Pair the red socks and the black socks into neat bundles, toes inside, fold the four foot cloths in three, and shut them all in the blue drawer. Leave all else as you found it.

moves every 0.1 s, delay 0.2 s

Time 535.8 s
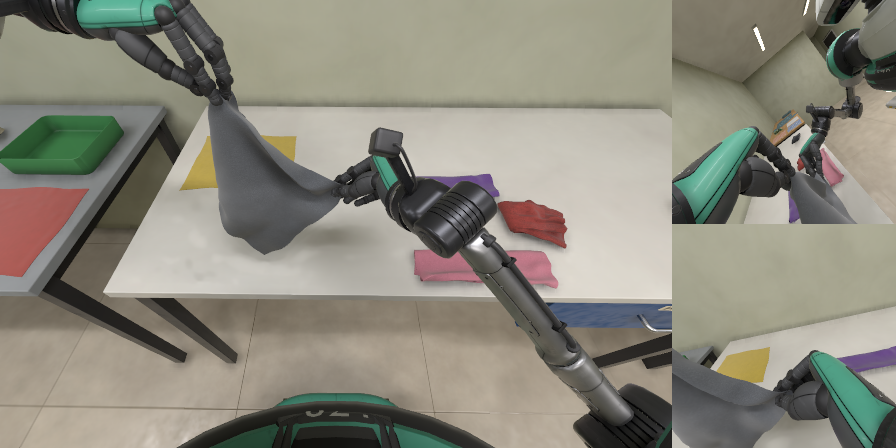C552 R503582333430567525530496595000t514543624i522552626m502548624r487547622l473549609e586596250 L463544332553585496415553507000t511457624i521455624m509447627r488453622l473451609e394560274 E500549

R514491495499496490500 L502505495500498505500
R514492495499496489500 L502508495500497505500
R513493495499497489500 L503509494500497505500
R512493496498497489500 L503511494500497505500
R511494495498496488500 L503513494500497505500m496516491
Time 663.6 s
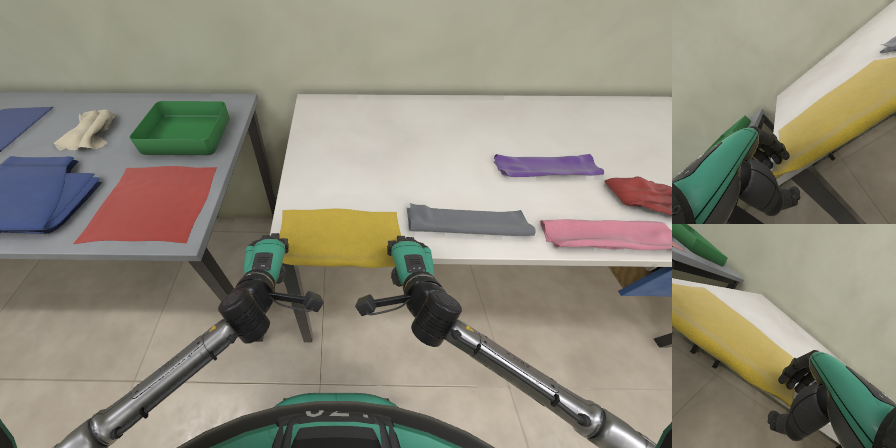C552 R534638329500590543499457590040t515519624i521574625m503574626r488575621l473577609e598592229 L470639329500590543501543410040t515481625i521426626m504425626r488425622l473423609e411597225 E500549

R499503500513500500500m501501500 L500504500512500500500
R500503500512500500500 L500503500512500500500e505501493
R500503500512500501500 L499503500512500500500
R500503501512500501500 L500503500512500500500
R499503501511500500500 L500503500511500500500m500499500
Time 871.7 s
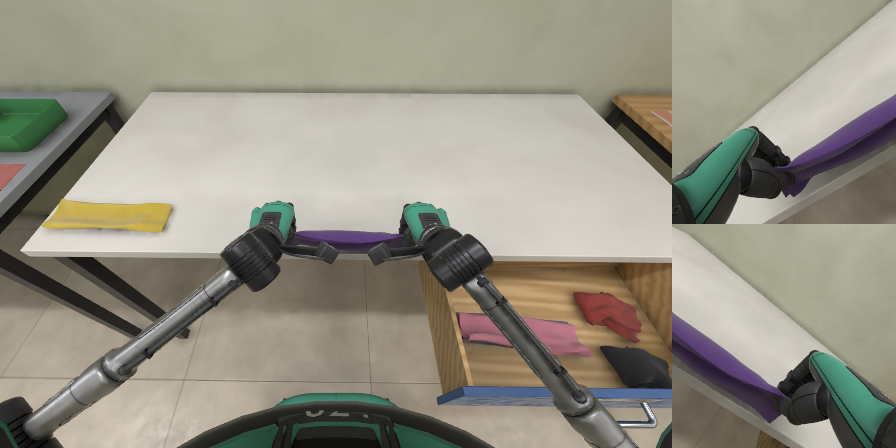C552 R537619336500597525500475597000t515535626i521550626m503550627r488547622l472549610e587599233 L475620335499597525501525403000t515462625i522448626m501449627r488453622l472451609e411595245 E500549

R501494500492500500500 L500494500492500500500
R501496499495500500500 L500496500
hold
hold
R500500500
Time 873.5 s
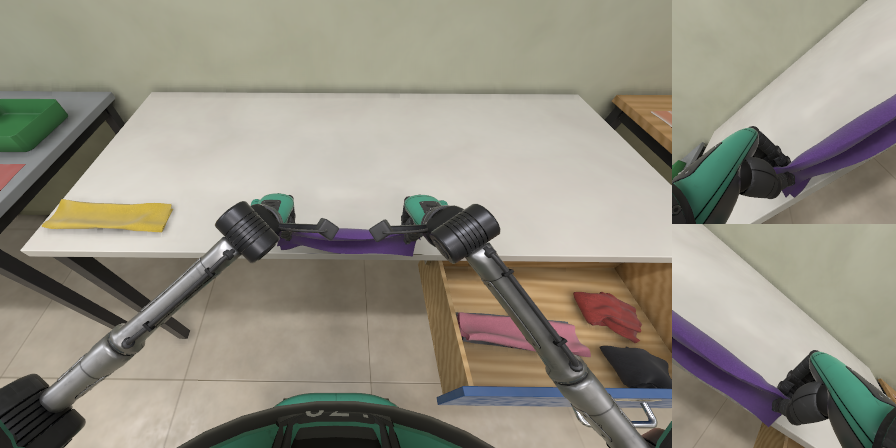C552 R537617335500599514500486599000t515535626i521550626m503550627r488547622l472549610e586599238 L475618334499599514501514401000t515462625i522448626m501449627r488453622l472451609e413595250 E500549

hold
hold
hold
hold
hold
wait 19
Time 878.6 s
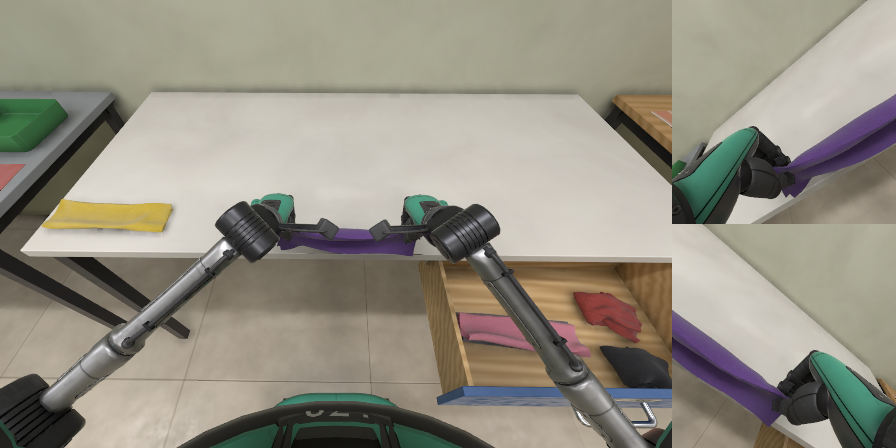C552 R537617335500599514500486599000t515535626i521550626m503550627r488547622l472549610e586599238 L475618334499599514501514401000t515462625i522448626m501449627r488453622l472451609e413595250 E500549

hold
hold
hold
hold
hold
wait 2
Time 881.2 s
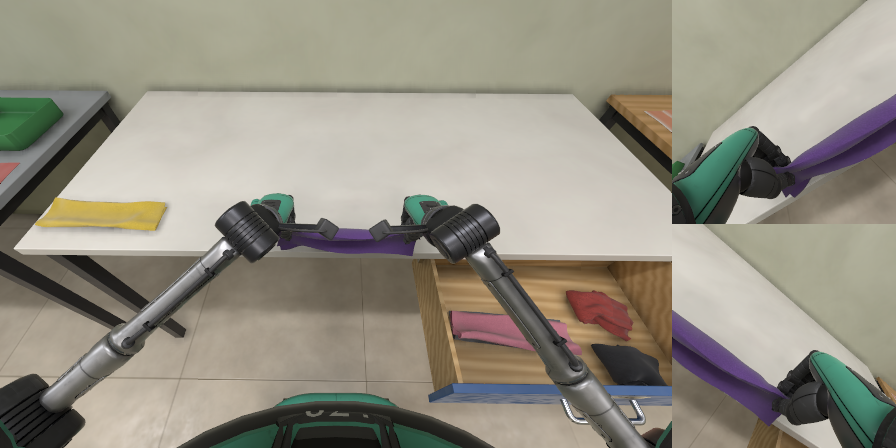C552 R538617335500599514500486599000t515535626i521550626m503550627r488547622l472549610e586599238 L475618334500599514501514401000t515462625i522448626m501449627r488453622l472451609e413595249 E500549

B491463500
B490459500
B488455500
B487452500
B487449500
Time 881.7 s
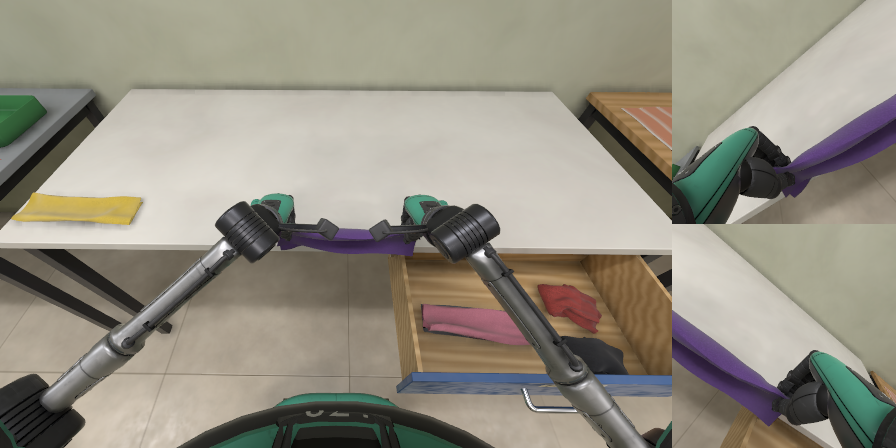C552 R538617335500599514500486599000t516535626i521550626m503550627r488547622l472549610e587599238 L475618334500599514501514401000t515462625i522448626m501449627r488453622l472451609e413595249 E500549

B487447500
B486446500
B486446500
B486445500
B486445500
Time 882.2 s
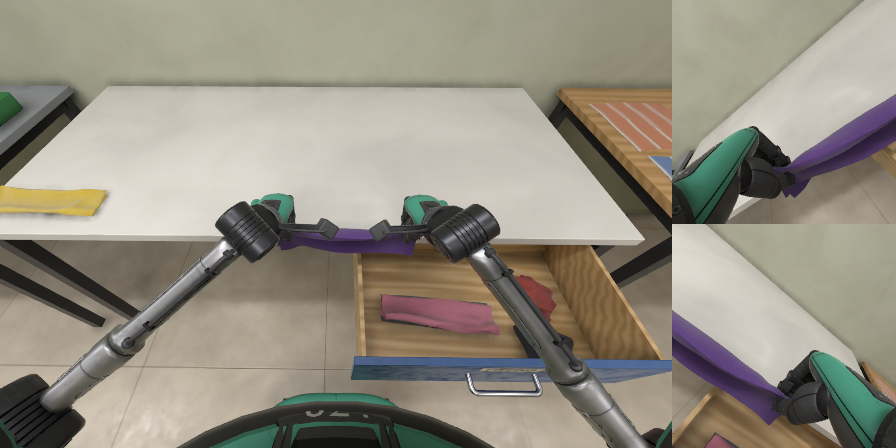C552 R537617335500599514500486599000t516535626i521550626m503550627r488547622l472549610e583599239 L475618334499599514501514401000t515462625i522448626m501449627r488453622l472451609e410595250 E500549

B487447500
B487449500
B487450501
B488453501
B489457500
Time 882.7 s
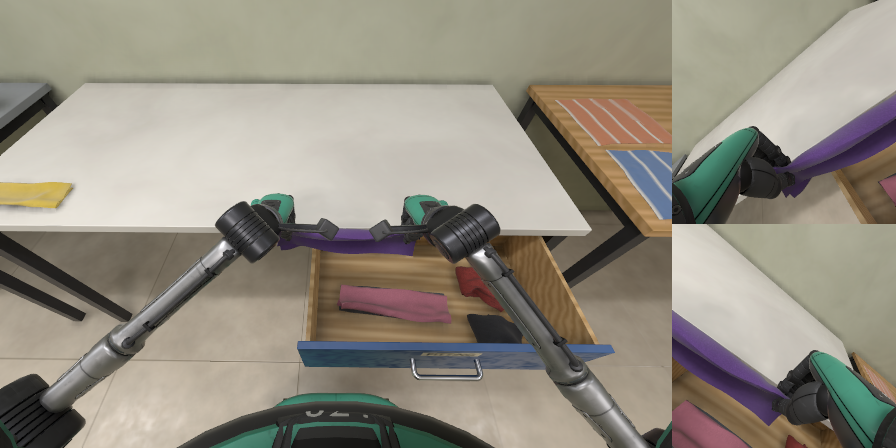C552 R537617335500599514500486599000t516535626i521550626m503550627r488547622l472549610e586599238 L475618334499599514501514401000t515462625i522448626m501449627r488453622l472451609e413595249 E500549

B490460499
B491464500
B492469500
B493474500
B495479500
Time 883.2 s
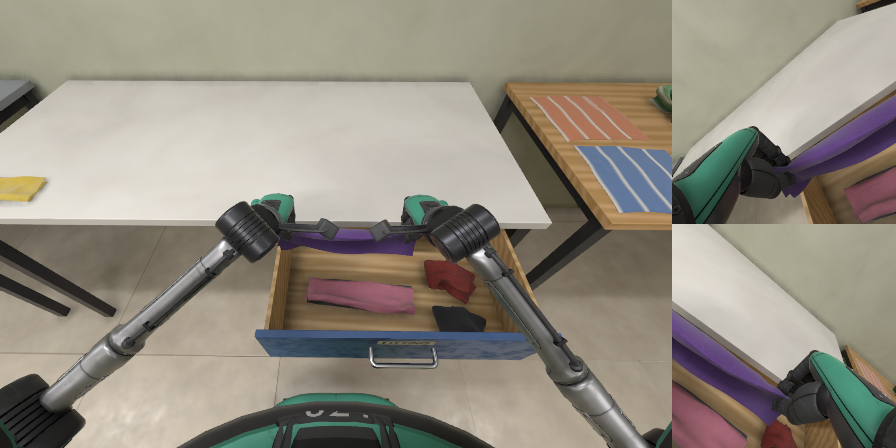C552 R537617335500599514500486599000t516535626i521550626m503550627r488547622l472549610e584599239 L475618334499599514501514401000t515462625i522448626m501449627r488453622l472451609e411595250 E500549

B496484500
B497490500
hold
hold
hold
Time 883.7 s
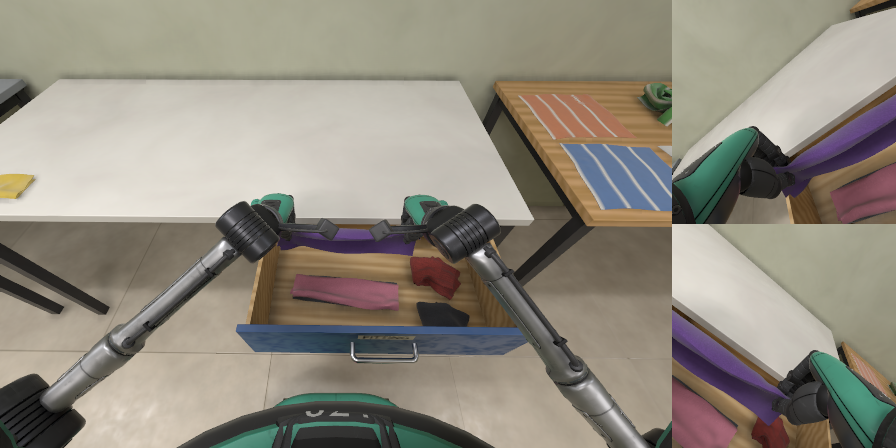C552 R537617335500599514500486599000t516535626i521550626m503550627r488547622l472549610e586599238 L475618334499599514501514401000t515462625i522448626m501449627r488453622l472451609e412595250 E500549

hold
hold
hold
hold
hold
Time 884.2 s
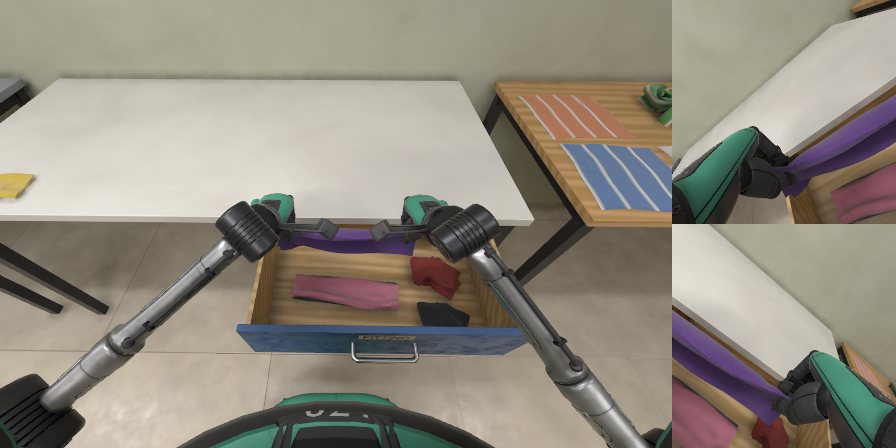C552 R537617335500599514500486599000t516535626i521550626m503550627r488547622l472549610e586599238 L475618334499599514501514401000t515462625i522448626m501449627r488453622l472451609e413595250 E500549

hold
hold
hold
hold
hold
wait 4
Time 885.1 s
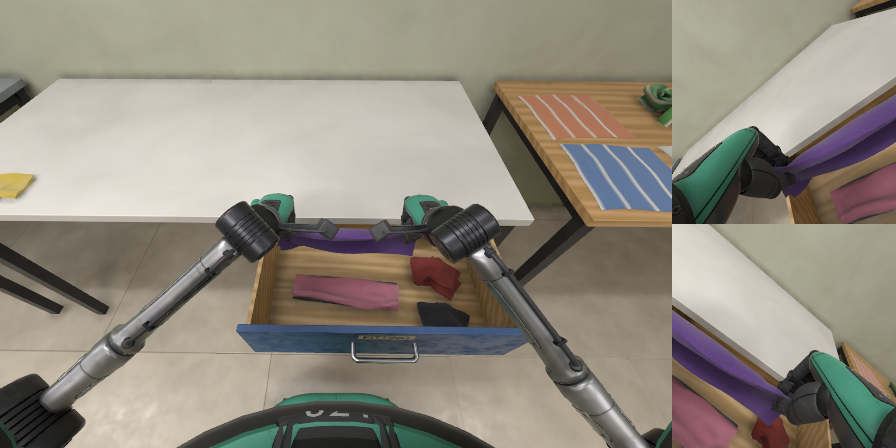C552 R537617335500599514500486599000t516535626i521551626m503550627r488547622l472549610e586599238 L475618334499599514501514401000t515462625i522448626m501449627r488453622l472451609e413595250 E500549

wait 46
R500502502 L500502502
R500504503 L500504504
R500506505501501500500 L500506506501501500500
R500507505 L500506507
R500508505 L500508507
R500508506 L501508507501501500500
R501509507501501500500 L500509508
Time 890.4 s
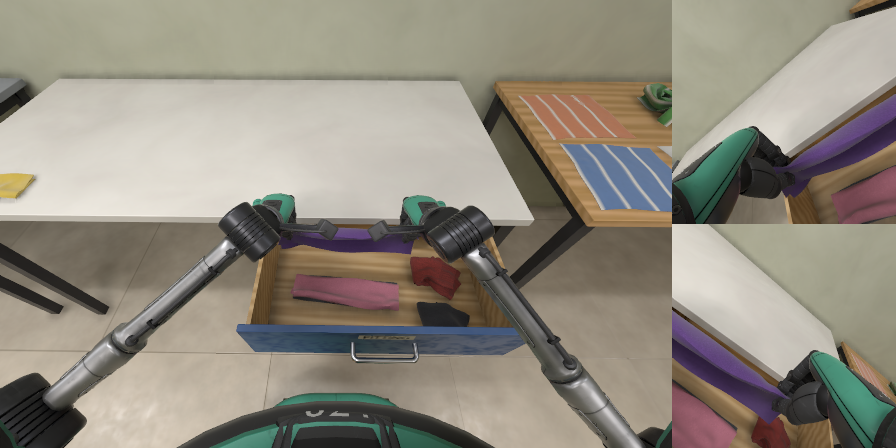C552 R537620337500599515501485599000t516535626i521551626m503550627r488547622l472549610e585599239 L475621338499599515500515401000t515462625i522448626m501449627r488453622l472451609e414595250 E500549

R501510507 L500510509501501500500
R500511507501501500500 L500511509
R500511507501501500500 L500512508501501499500
R500512507502501500500 L500512508501501499500
R500513506 L500513508501501500500
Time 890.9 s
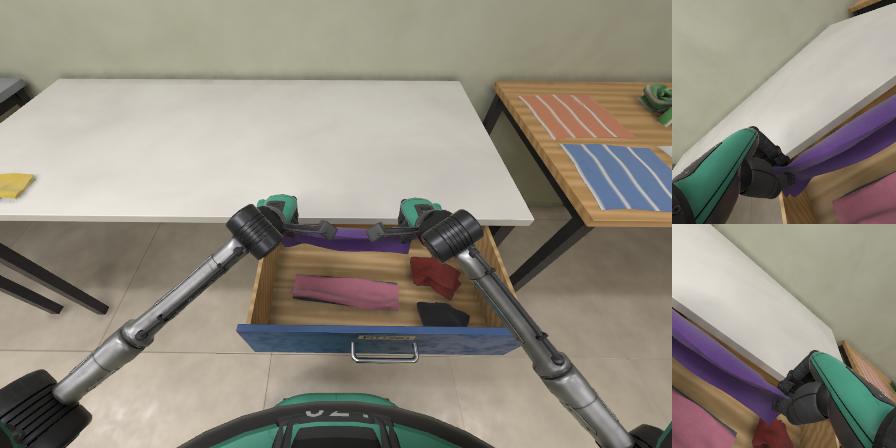C552 R538625341500599516502484599000t516535626i521551626m503550627r488547622l472549610e584600239 L475626342500599516498516401000t515462625i522448626m501449627r488453622l472451609e415596251 E500549

R500514506501501500500 L501513509502501500500
R500514506501502500500 L500514508502501500500
R500514505502502500500 L500515507501501500500
R500515504502501500500 L500516506501501500500
R501516504502500500500 L500516505503501500500
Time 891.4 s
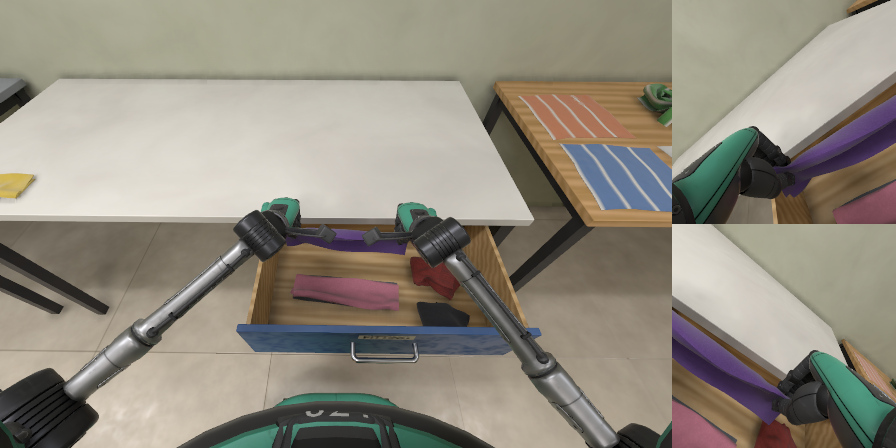C552 R538632344501598518504482598000t516535626i521551626m503550627r488547622l472549610e581601239 L475633346500598518496518402000t515462625i522448626m501449627r488453622l472451609e416596251 E500549

R500517503503500500500 L500517504504501499500
R500517503504500499500 L500518504504500499500
R500518503504500499500 L500518505503500500500
R500518503504500500500 L500518504503500500500
R500518502504500500500 L500519504504500500500
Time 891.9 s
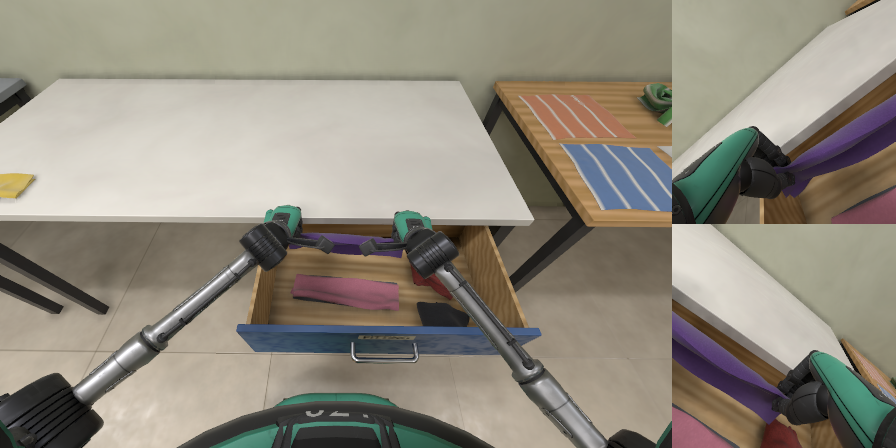C552 R538641347501597523504477597000t516535626i521551626m503550627r488547622l472549610e579602237 L476642349501597523495523403000t515462625i522448626m501449627r488453622l472451609e418598250 E500549

R500517502504500500500 L500519503504500500500e505503498
R500518501503500500500 L500519502504500500500e505502498
R500518501503500500500 L500519502504500500500
R500518500504500500500 L500519501504500500500
R501518500 L500519501
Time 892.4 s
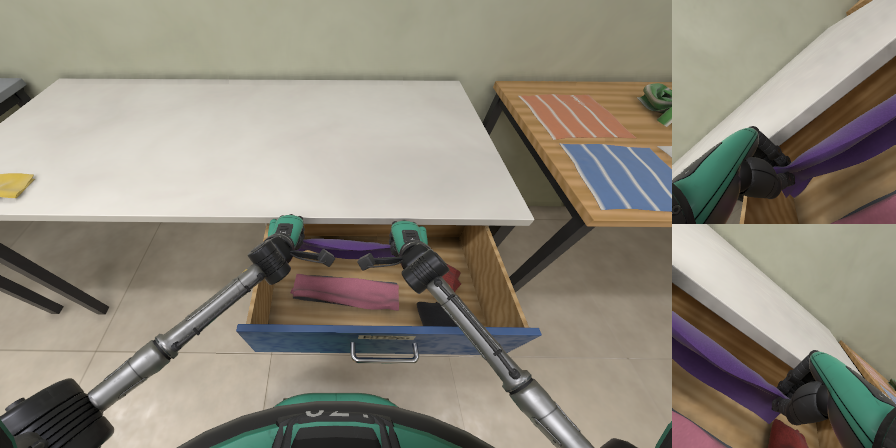C552 R538651348502596529504471596000t516535626i521551626m503550627r488547622l472549610e576603235 L476652351501596530495530405000t515462625i522448626m501449627r488453622l472451609e421599248 E500549

R500517500503500500500e495502498 L500519501503500499500
R500517500 L500519500
R500519499502500500500 L500520499502500500500
R500517500502501500500 L500519500502500500500
R500516499502501500500 L500518500502500500500
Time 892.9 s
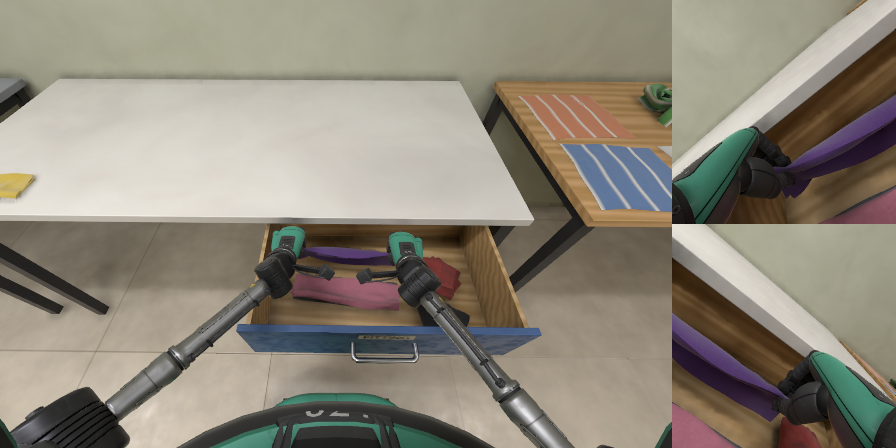C552 R538660348501594534504466594000t516535626i521551626m503550627r488547622l472549610e573604234 L476663352502594534495534406000t515462625i522448626m501449627r488453622l472451609e426601246 E500549

R501514499502500500500 L500515500502499500500
R500512499 L500512500
R500509499 L500509499
R500506498 L499506498
R501504494498500500500 L500504494498501500500
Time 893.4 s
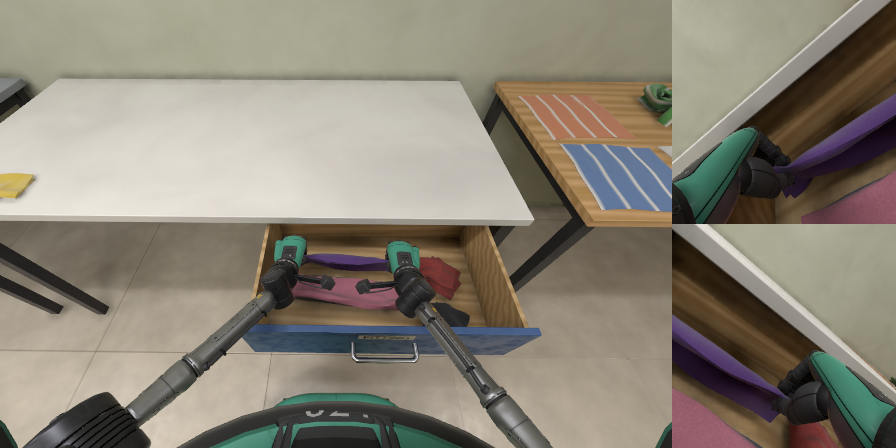C552 R538668348501593536504464593000t516535626i521551626m503550627r488547622l472549610e568605233 L476671352502593536496537407000t515462625i522448626m501449627r488453622l472451609e431603246 E500549

R500503490497500500500 L500503491497501500500
R500503488497500500500 L500502489497500500500
R500502488497500500500 L500501489497500501500
R501501488 L500500489
R501500490498500500500 L501500491498500500500
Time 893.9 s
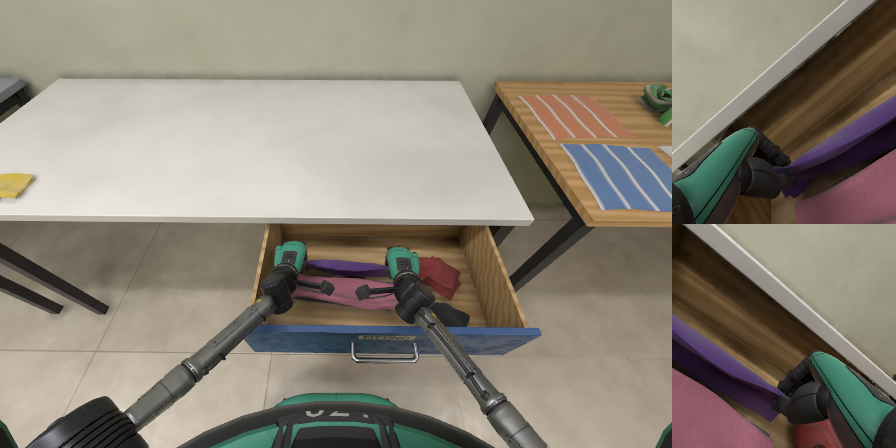C552 R538670344501594533504467594000t516535626i521551626m503550627r488547622l472549610e570604231 L476673348502594533495533406000t515462625i522448626m501449627r488453622l472451609e430603244 E500549

R501500494 L500500494
R500500498
hold
hold
hold
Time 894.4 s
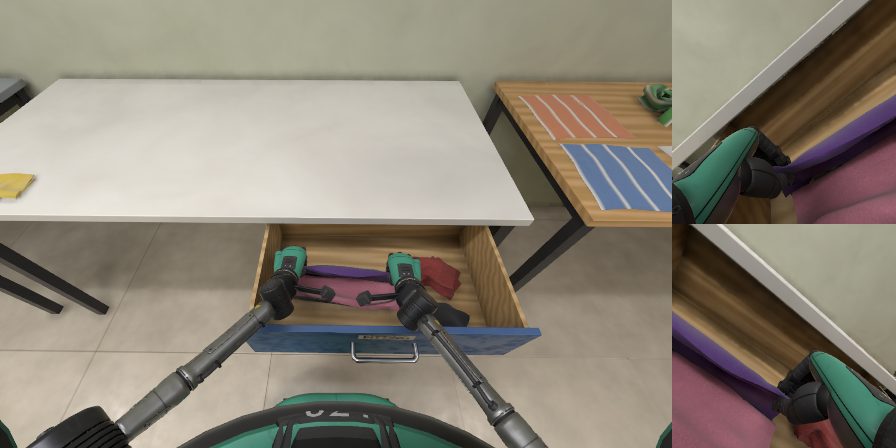C552 R538670340501595531504469595000t516535626i521551626m503550627r488547622l472549610e571604229 L476673344501595531495531405000t515462625i522448626m501449627r488453622l472451609e429603242 E500549

L500500500
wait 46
R500500499
R500501498499500500500 L500501499e497499502
R500501496498500500500 L500502497499500500500
R500501494498500500500 L500502495498500500500
R500502492497500500500 L500502493497500500500
R500503491496500500500 L500502492497500500500
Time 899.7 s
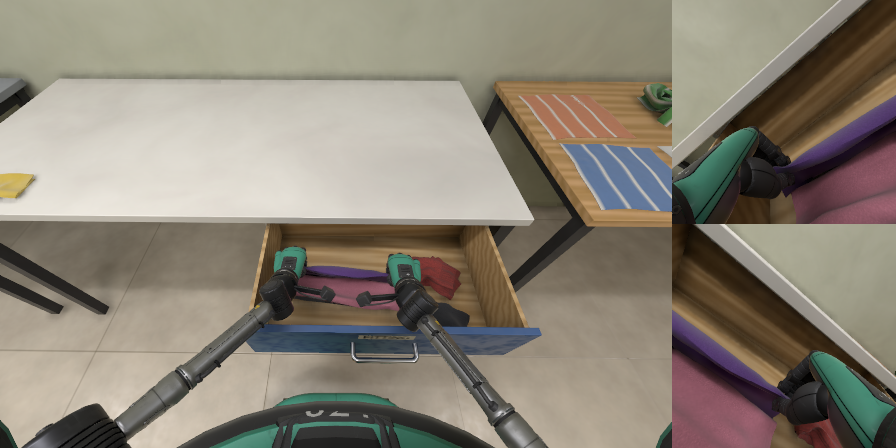C552 R538671339501596529505471596000t516535626i521551626m503550627r488547622l472549610e571604228 L476674344501595530495530405000t515462625i522448626m501449627r488453622l472451609e428602243 E500549

R500502491496500500500 L500501492497500500500
R501502490496500500500 L500500492496500501500
R501502490496500500500 L500500492496500501500
R501502491496500500500e508498500 L500499493496500500500
R500501492496500501500 L500500493497500500500
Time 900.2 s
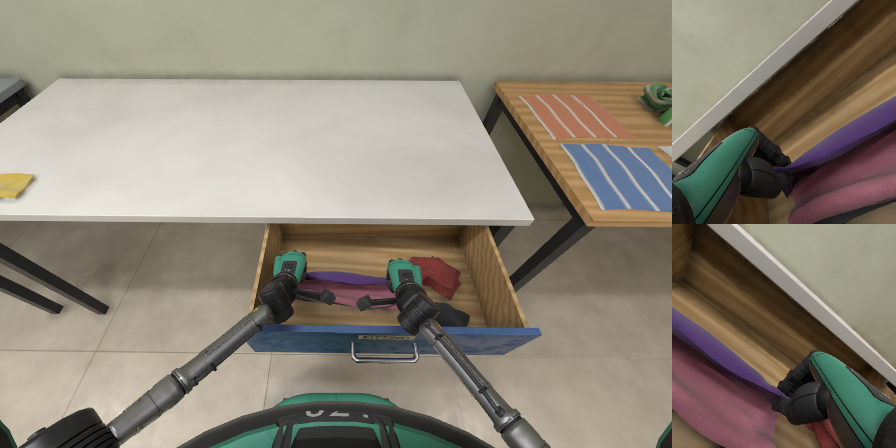C552 R538672334501597522505478597000t516535626i521551626m503550627r488547622l472549610e573603227 L476674339501597524495524403000t515462625i522448626m501449627r488453622l472451609e426602242 E500549

R500500494497500500500 L500500494497500500500
R500500495498500500500 L500500495
R500500497 L500499498499500500500
R501500499499500500500 L500500499499500500500
R501500500
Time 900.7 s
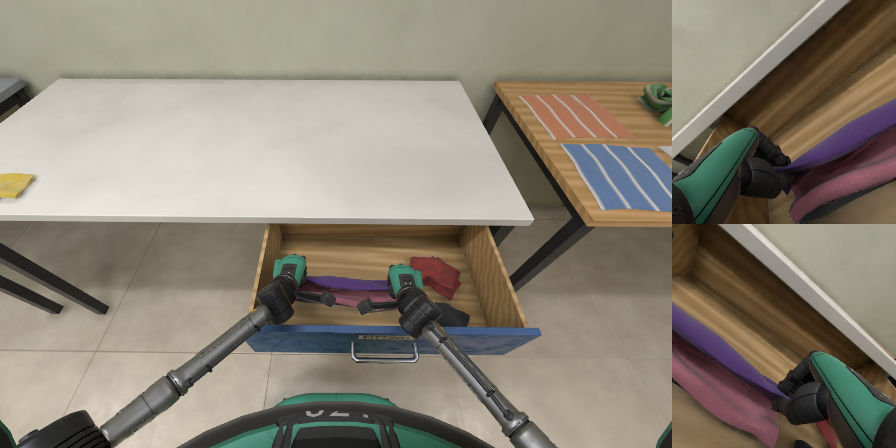C552 R538673330501598518505482598000t516535626i521551626m503550627r488547622l472549610e576603226 L476674336501598520495520402000t515462625i522448626m501449627r488453622l472451609e424602241 E500549

hold
hold
hold
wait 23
L500500498
R500500499 L500499497
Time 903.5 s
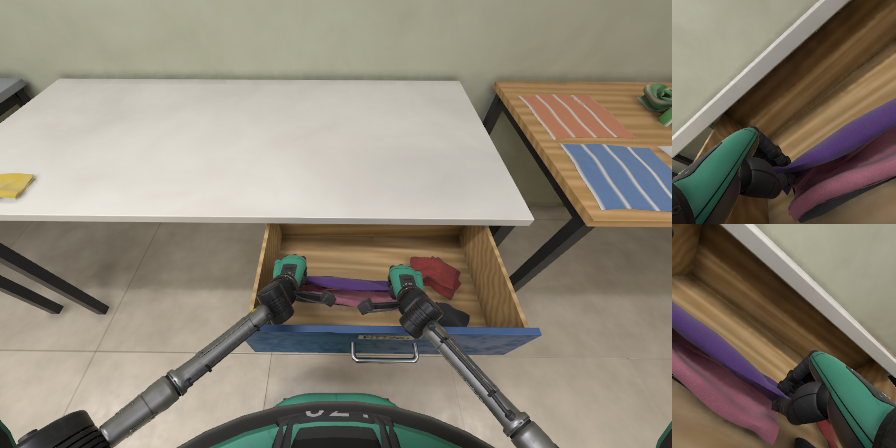C552 R538673330501598517505483598000t516535626i521551626m503550627r488547622l472549610e576603226 L476674336501598519495519402000t515462625i522448626m501449627r488453622l472451609e424602241 E500549

R500500498 L500499496501500500500
L500499495
R500499499 L500500495501500500500
R500499499 L500500496
R500500499 L500500498
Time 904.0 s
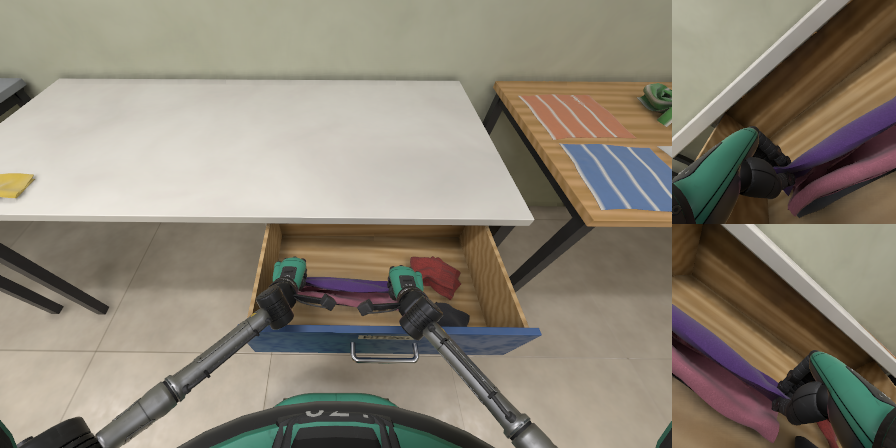C552 R538673330501598517505483598000t516535626i521551626m503550627r488547622l472549610e576603226 L476674334501598521495521402000t515462625i522448626m501449627r488453622l472451609e424602239 E500549

hold
hold
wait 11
R500499499t505542478i497476488m503487493r500501500 L500499499499500500500t505458477i496524488m504513492r500499500l500499500
R500498498499500500500t502527488i499489495m502497496r499509501l499506501 L500499498498500500500t503474488i498512495m503504496r499491501l498493501
R500498498498500500500t500499498i500511500m501514500r498523503l498521501 L500498498498500500500t501502498i499490500m501486500r499479501l498481502
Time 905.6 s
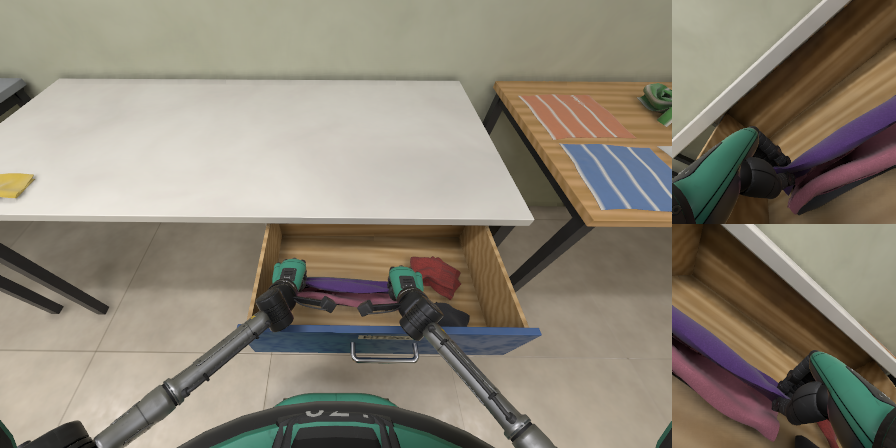C552 R538673329501598517505483598000t516535626i521551626m501550627r488547621l472549610e576603226 L476674333501598520495520402000t515462625i522448626m501449627r488453622l472451609e424602239 E500549

R500499498498500500500t499482499i499522500m502525499r500528501l500529500 L500498498498500500500t500521499i499479500m502477499r499472500l500474500
R500499498498500500500t499477500i499526499m501523500r501520499l501521499 L500498498498500500500t499526500i499476498m502477499r501479499
R500498498498500500500t499482500i499518499m501515499r501510498 L500498498497500500500r501489499
R500498498498500500500t500493500i500507500m501505500l501503499 L500498498497500500500t500507500i500494499l501494499
R500498498498500501500t500499500i500501500 L500498499498500500500m500499500
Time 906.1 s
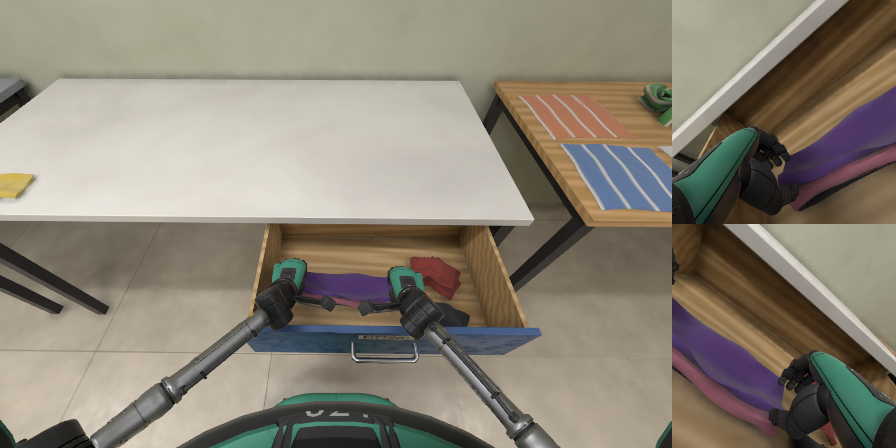C552 R538672328501599514505486599045t515517624i521577625m504577626r487576622l472578610e577602226 L476673332501599516495516401045t515483624i521423625m504423625r487423622l471424610e423601239 E500549

R500498498498500501500 L500498498498500501500
R500498498498500500500i500499500 L500498498498500501500
R500499498 L501499498497500500500
R500499498498500500500 L500499499497500500500
R500499498 L500498498498500500500
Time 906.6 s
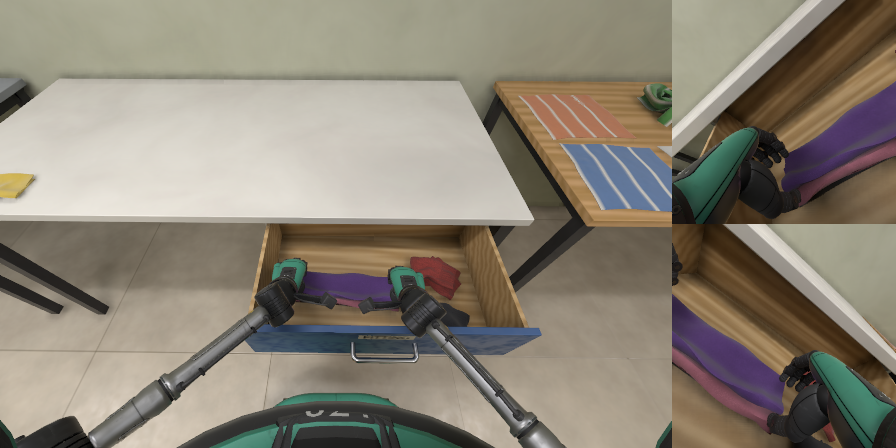C552 R538671327501599511505489599047t515516624i521577625m504578626r487578622l473579609e578602226 L476673331500599512495512401047t515484624i521423625m504422625r487423622l472420609e422601240 E500549

R500498498498500500500 L500498498498500500500
R500498497498500500500 L500499498497500500500
R500498498498500500500 L500498498
L500499498499500500500
hold
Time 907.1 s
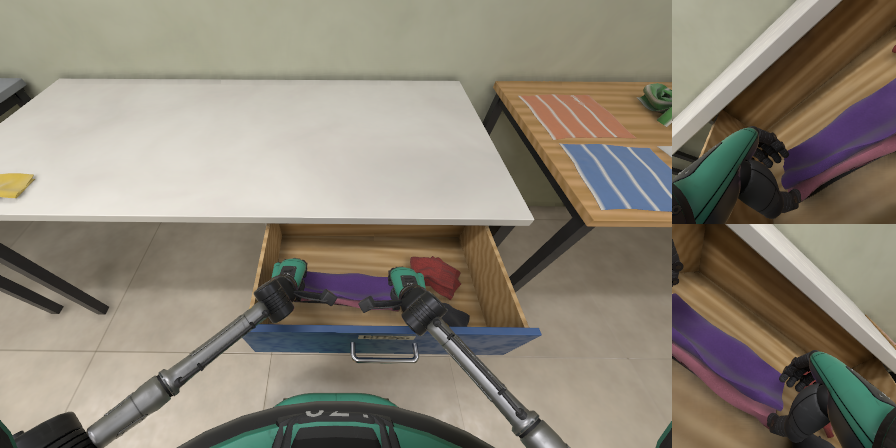C552 R538671326501600507505493600047t515516624i521577625m504578626r487578622l473579609e579602226 L476672330500600508495508400047t515484624i521423625m504422625r487423622l472420609e421601241 E500549

L500500500
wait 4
L501499500
hold
hold
L500500500
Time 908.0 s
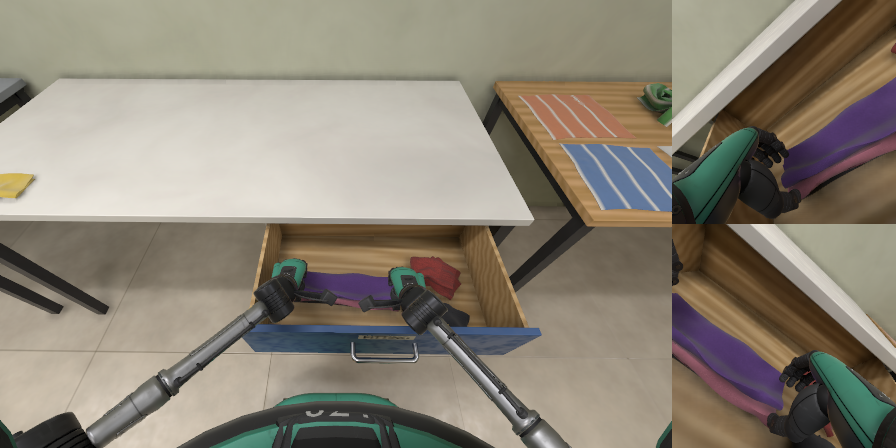C552 R538671326501600507505493600047t515516624i521577625m504578626r487578622l473579609e579602227 L477672330500600507495507400047t515484624i521423625m504422625r487423622l472420609e421601241 E500549

hold
R500496500 L500496500499500500500
R500489501499499500500 L500489501498499500500
R501483502497498500500 L500482503497499500500
R500478503496498500500 L500477503497499500500e494496508
R500474504496499500500 L500474504496498500500
R500470505496499500500 L499470505496498500500
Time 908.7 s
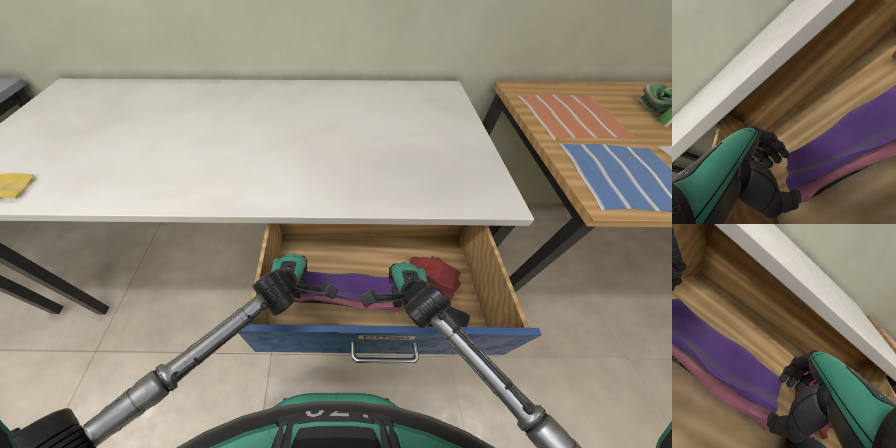C552 R538664326500600504503496600047t515516624i521577625m504578626r487578622l473579609e582601228 L477665330500600504497504400047t515484624i521423625m504422625r487423622l472420609e420600242 E500549

R499467506496499500500 L499467506496499500500
R499465507495499500500 L499465507496500500500
R498464508495499500500e506497518 L498465507495499500500
R498463508495499500500e504497520 L497464508495499500500
R497464509496499500500 L497464507496499501500
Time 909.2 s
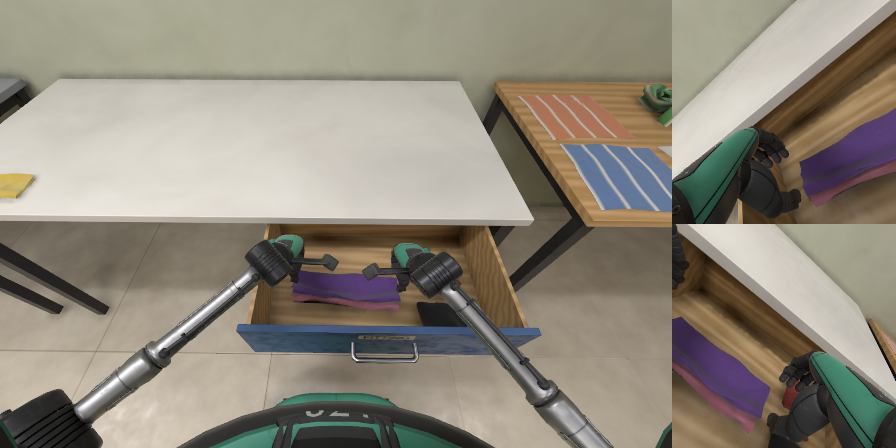C552 R538645330500600496501504600047t515516624i521577625m504578626r487578622l473579609e584600235 L476646334500600496499496400046t515484624i521423625m504422625r487423622l472420609e418598248 E500549

R495464510497499500500 L495464507497500501500
R493465511 L494465506498500500500
R493467511498500500500 L492467506498500500500
R492470512 L491470506
R492473511 L491473505498500500500e494493512
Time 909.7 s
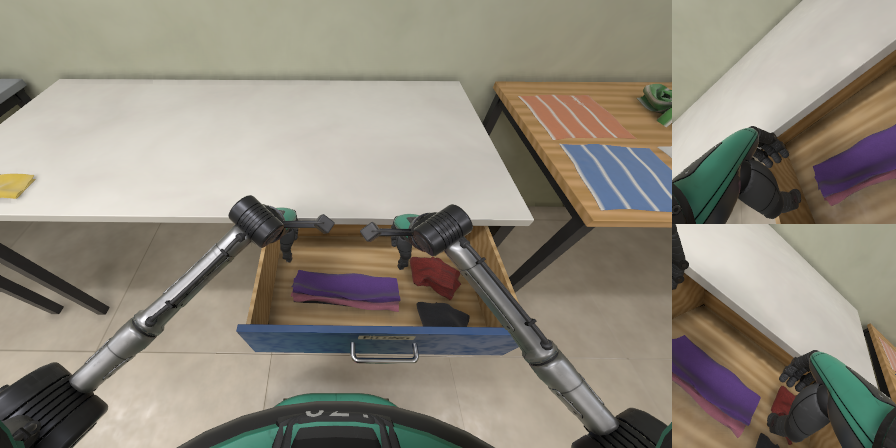C552 R535629334500600492500508600047t515516624i521577625m504578626r487578622l473579609e582599245 L473630337500600492500492400046t515484624i521423625m504422625r487423622l472420609e417596254 E500549

R492477510499499500500 L492476504
R493481509 L493480503
R495487506499500500500 L495486502
R498494503
hold
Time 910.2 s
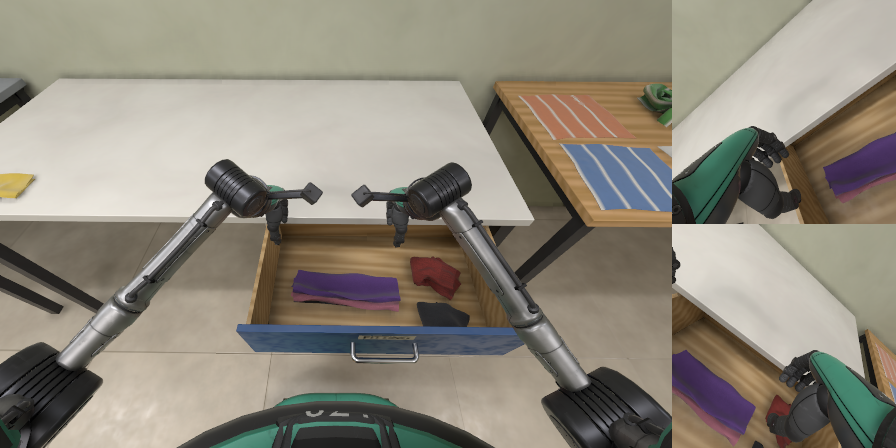C552 R532618339500599490500510599047t515516624i521577625m504578626r487578622l473579609e578598255 L469619338500600490500490400046t515484624i521423625m504422625r487423622l472420609e415593258 E500549

hold
hold
B500502500
B502510500
R499499499 B504521500
B506532500
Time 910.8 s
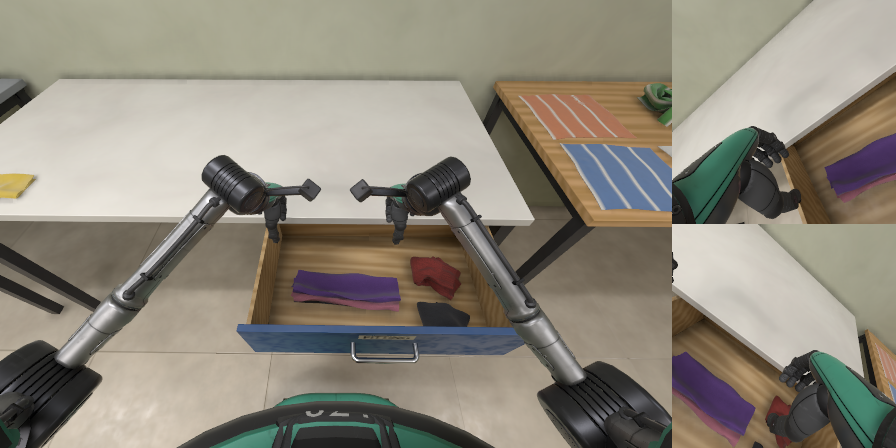C552 R531617339500599490500510599047t515516624i521577625m504578626r487578622l473579609e576598255 L469618339500600490500490400046t515484624i521423625m504422625r487423622l472420609e414593259 E500549

B507541500
B509550499
B510557499
B511561499
B512564500
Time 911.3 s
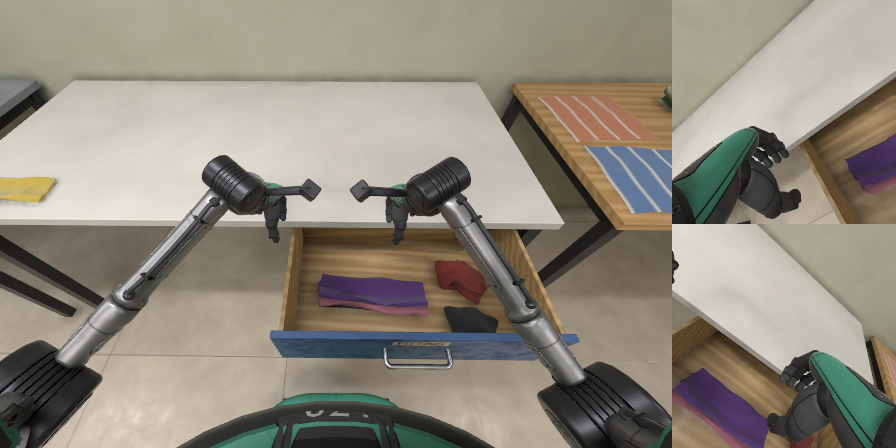C552 R531617339500599490500510599047t515516624i521577625m504578626r487578622l473579609e577598255 L469618339500600490500490400046t515484624i521423625m504422625r487423622l472420609e414593259 E500549

B512566500
B511565499
B511561499
B510556500
B509549500
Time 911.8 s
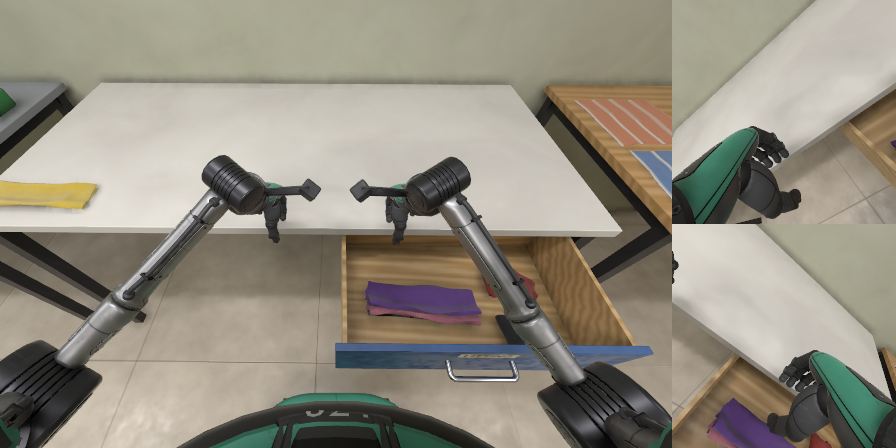C552 R532617339501599490500510599047t515516624i521577625m504578626r487578622l473579609e578598255 L469618339500600490500490400046t515484624i521423625m504422625r487423622l472420609e416593259 E500549

B507540500
B505530500
B503519500
B502509500
hold
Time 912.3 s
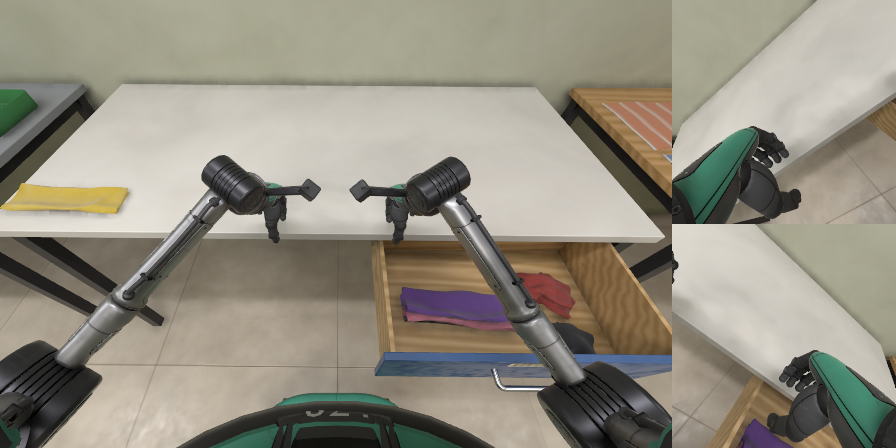C552 R532617339501599490500510599047t515516624i521577625m504578626r487578622l473579609e579598255 L470619339500600490500490400046t515484624i521423625m504422625r487423622l472420609e416593258 E500549

hold
R501500500
hold
hold
hold
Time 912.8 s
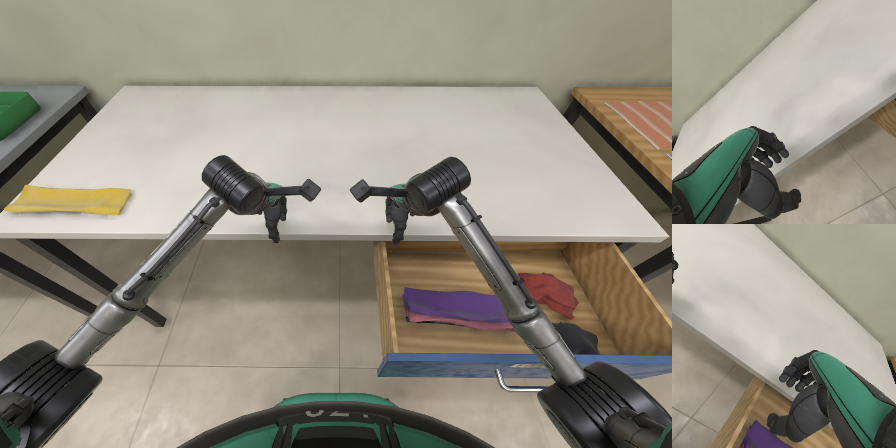C552 R531617339500599490500510599047t515516624i521577625m504578626r487578622l473579609e578598255 L469618339500600490500490400046t515484624i521423625m504422625r487423622l472420609e415593259 E500549

hold
hold
B500503500
B501508500
B501513500
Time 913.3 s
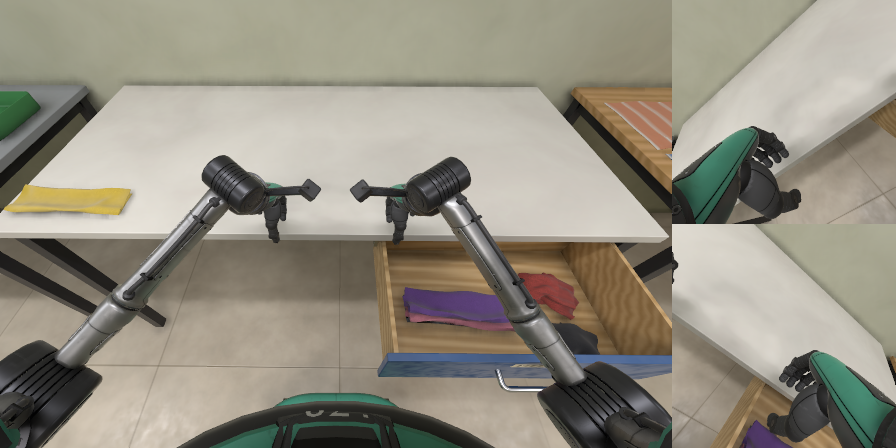C552 R531617339500599490500510599047t515516624i521577625m504578626r487578622l473579609e577598255 L469618339500600490500490400046t515484624i521423625m504422625r487423622l472420609e414593259 E500549

B502518500
B502524500
B503529500
B503534500
B503539500
